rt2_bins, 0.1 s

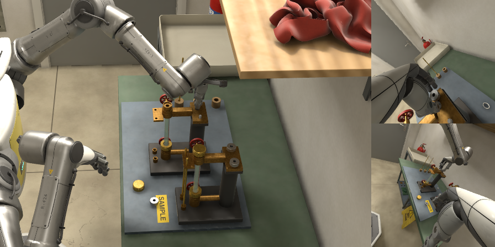R 313 -261 297, 0 0 -100, 79 61 0, 104, tips 9 -10 133, 25 112 135, 7 113 135, -11 113 131. L 686 73 255, 0 0 -100, -23 -97 0, 33, tips 15 -26 134, 25 -75 135, 7 -75 136, -11 -43 71. Base. Camera 385 -1308 1472, 14 72 -68, 99 -14 5

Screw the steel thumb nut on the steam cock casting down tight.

0 128 128 128 128 128 128 0 128 128 128 128 128 128 128 128 128 128 128 128 128 128 128 128 128 128 174 128 128 128 128 128 128 128 128 128 128 128 128 128 128 128
